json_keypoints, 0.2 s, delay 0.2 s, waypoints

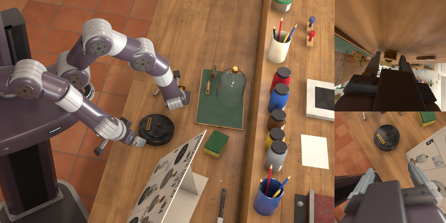R 260 295 173, -24 52 -82, 91 42 0, 94. L 68 634 25, -56 52 -65, -68 -73 0, 52. Base. Camera 1219 -240 1604, -53 38 -76, 52 85 6
{"right": {"points": [289.2, 233.0, 271.0, 208.7, 271.3, 172.6, 312.2, 319.1, 172.5]}, "left": {"points": [134.6, 571.5, 102.4, 42.9, 607.3, 24.8, 92.3, 660.3, 24.7]}, "base": [0.0, 0.0, 0.000]}

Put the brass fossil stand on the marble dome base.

{"right": {"points": [289.5, 232.5, 271.0, 208.8, 270.7, 172.6, 312.3, 318.5, 172.5]}, "left": {"points": [132.8, 572.6, 98.9, 41.4, 609.1, 21.3, 91.0, 662.0, 21.6]}, "base": [0.4, -0.4, -0.001]}
